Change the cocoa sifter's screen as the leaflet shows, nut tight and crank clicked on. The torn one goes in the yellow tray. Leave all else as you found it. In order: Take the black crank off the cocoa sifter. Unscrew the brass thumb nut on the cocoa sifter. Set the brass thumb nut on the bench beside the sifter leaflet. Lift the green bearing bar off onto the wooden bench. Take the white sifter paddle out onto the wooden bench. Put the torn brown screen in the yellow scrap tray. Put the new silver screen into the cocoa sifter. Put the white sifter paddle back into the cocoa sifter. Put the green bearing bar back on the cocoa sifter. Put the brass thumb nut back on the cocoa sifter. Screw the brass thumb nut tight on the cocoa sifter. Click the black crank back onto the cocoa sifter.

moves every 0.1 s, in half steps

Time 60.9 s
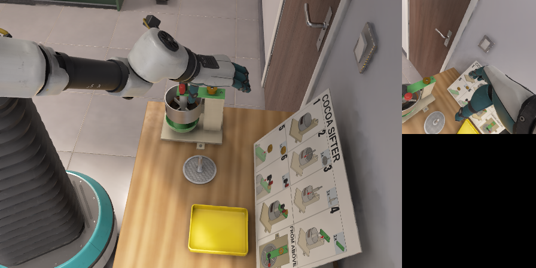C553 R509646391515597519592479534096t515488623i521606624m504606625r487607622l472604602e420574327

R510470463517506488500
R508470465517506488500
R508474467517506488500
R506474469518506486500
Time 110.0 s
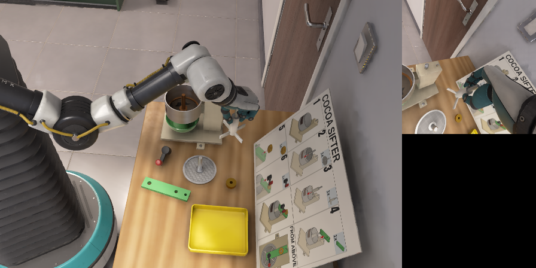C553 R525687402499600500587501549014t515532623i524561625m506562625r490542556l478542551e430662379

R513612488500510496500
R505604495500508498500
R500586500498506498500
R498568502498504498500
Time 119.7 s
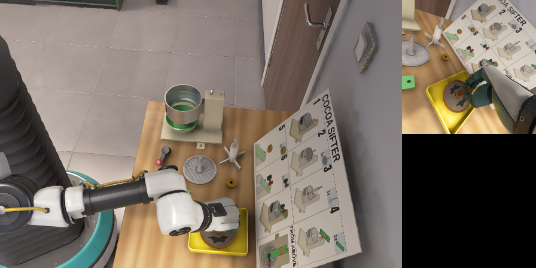C553 R515715343508600504589491544005t514535624i526557626m506552624r490543556l478542551e410662329

R496460502t501487500i499515498m500519501r500498504l500499504
R495446509500498500500t501493500i498510499m500513501r500499503l500499503
R492442521500496502500i498503500m500505501r500499506l501498503
R486450552498492502500i499499501l501498503
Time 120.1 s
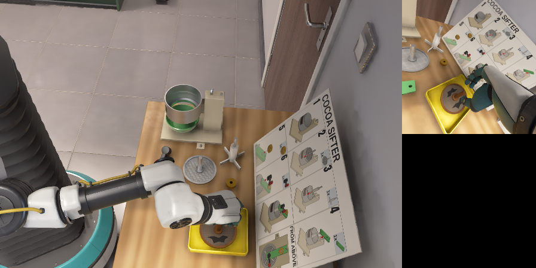C553 R514706345508600504589491545030t515525624i524570625m506569625r490541561l478540555e409658326

R480466583498488502500i500498500r500499505l501499503
R476480605496484504500r500500502
R475490610496482504500r500500502l500500502
R475496612496482504500
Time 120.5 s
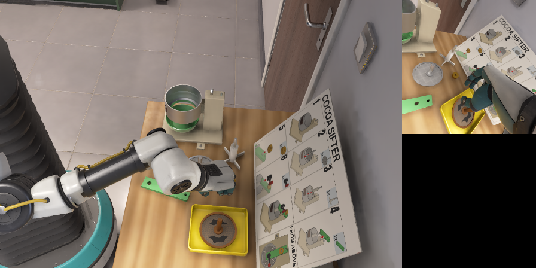C553 R510702363505600502584494554028t515526624i524568625m506569625r490540565l479539558e410664332

R473504612497482506500
R474508606496482504500
R477512595496484504500
R482516573498490502500
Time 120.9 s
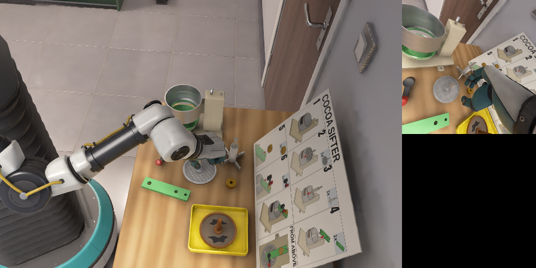C553 R504704383502600500577499563028t515526624i524568625m506568625r490540566l478538559e411673347

R488518552498494502500
R491514525
R495504511500498500500
hold
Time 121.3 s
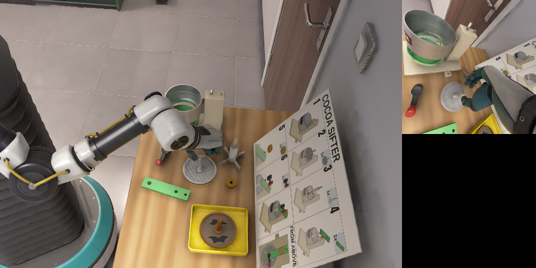C553 R503707390501600499576500566028t515526624i524568625m506568625r490540566l478538559e410676354

hold
hold
R498516500
R500536500
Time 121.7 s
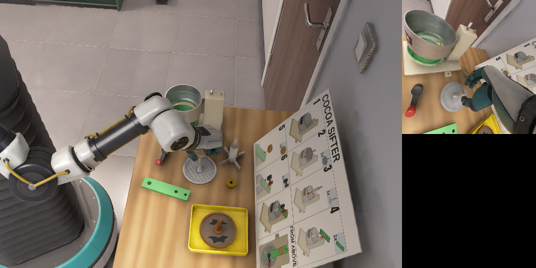C553 R503708390501600500575500566028t515526624i524568625m506568625r490540566l478538559e410677354

R498544500
R498532500
R496518500
hold
